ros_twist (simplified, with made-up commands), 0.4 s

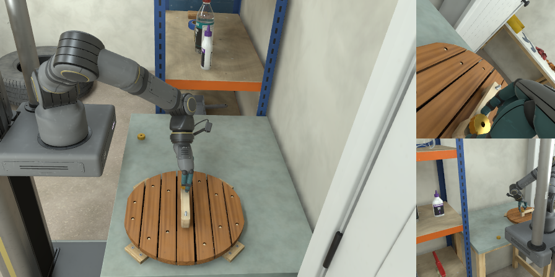R 413 -142 79, 0 1 -100, 5 -100 -1, 19, tips 13 17 105, 13 61 105, 5 36 62. Base. Camera 379 -878 759, 9 81 -58, 100 -6 7

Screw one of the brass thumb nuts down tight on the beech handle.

twist: {linear: {x: -0.002, y: 0.002, z: 0.000}, angular: {x: -0.01, y: 0.00, z: 2.10}}
gripper: {position: 0.019}
thumb: {thumb_x: 0.000, thumb_y: 0.000, thumb_z: 0.000}
index: {index_x: 0.000, index_y: 0.000, index_z: 0.000}
middle: {middle_x: 0.000, middle_y: 0.000, middle_z: 0.000}
cmd_vel: {linear: {x: 0.000, y: 0.000}, angular: {z: 0.000}}
